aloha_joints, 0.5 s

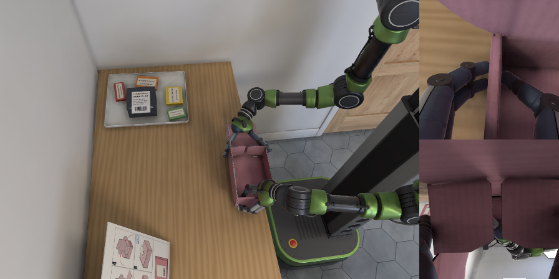R joints 16 -7 84 79 -60 156, 458 -106 44, 2 91 -40, -100 1 -4, 126, tips 0 -81 143, 12 92 138, -12 100 132. L joints -12 -14 103 41 -53 69, 503 96 30, 65 2 -76, -4 -100 -6, 10, tips 0 21 144, 12 -6 145, -12 -6 144. Torso joints 722. Base. Camera 720 469 1123, -10 -52 -85, -99 13 4
[-0.205, -0.246, 1.791, 0.708, -0.922, 1.196, 0.08, 0.000, 0.021, 0.144, 0.012, -0.006, 0.145, -0.012, -0.006, 0.144, 0.285, -0.129, 1.466, 1.371, -1.056, 2.723, 1.00, 0.000, -0.081, 0.143, 0.012, 0.092, 0.138, -0.012, 0.100, 0.132, 0.722, 0.000, 0.000, 0.000]

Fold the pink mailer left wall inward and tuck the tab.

[-0.213, -0.251, 1.786, 0.704, -0.896, 1.177, 0.00, 0.000, 0.010, 0.141, 0.012, 0.005, 0.141, -0.012, 0.000, 0.142, 0.284, -0.130, 1.468, 1.370, -1.054, 2.725, 1.00, 0.000, -0.081, 0.142, 0.012, 0.090, 0.138, -0.012, 0.094, 0.136, 0.721, 0.000, 0.000, 0.000]
